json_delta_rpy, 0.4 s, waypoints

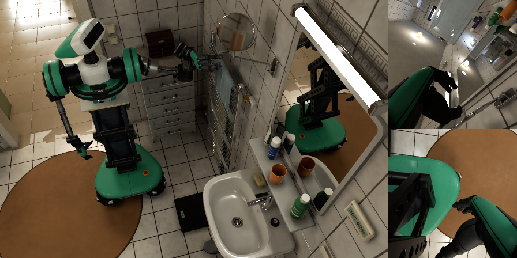R -17 -195 599, -58 45 -68, 62 -29 -73, 96, tips 15 -12 123, 21 106 124, 4 106 125, -13 107 122, -28 104 102. L 375 606 1563, 37 88 31, -92 38 2, 35, tips 15 -22 124, 24 -72 125, 6 -73 126, -10 -40 66, -22 -39 60. Camera 1421 237 2510, -59 14 -79, 25 97 -2

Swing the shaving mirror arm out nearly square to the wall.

{"right": {"position": {"x": 0.3, "y": -0.2, "z": -0.1}}, "left": {"position": {"x": -26.4, "y": 11.9, "z": 7.6}, "rotation": {"roll": 0.7, "pitch": -1.6, "yaw": 2.5}, "thumb": {"thumb_x": 0.0, "thumb_y": 0.2, "thumb_z": 0.0}, "index": {"index_x": -0.7, "index_y": -0.8, "index_z": 0.0}, "middle": {"middle_x": 0.0, "middle_y": -0.2, "middle_z": 0.1}, "ring": {"ring_x": -0.1, "ring_y": -0.1, "ring_z": -0.3}, "little": {"little_x": 0.3, "little_y": 0.0, "little_z": 0.1}}}
